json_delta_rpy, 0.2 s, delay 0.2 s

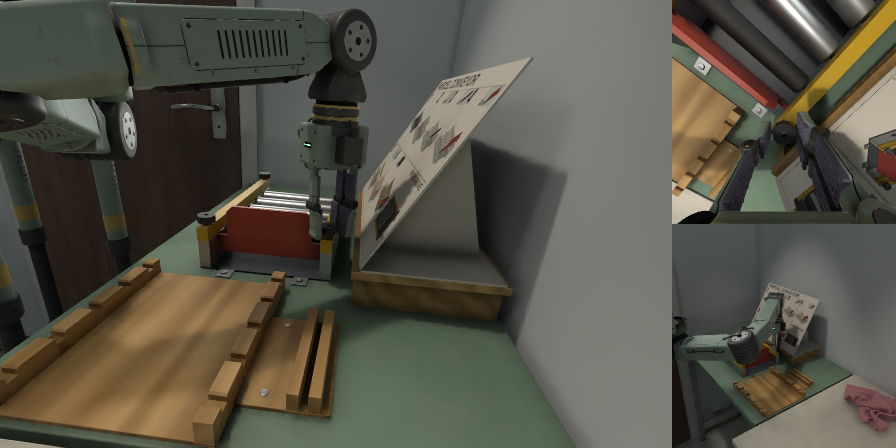R 675 -90 87, 0 0 -100, 74 68 0, 32. Base. Camera 734 -555 268, -10 93 -36, 99 13 7

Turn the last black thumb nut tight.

{"arm": {"position": {"x": -0.5, "y": -0.1, "z": -0.5}, "rotation": {"roll": 0.0, "pitch": -0.1, "yaw": 21.9}}}
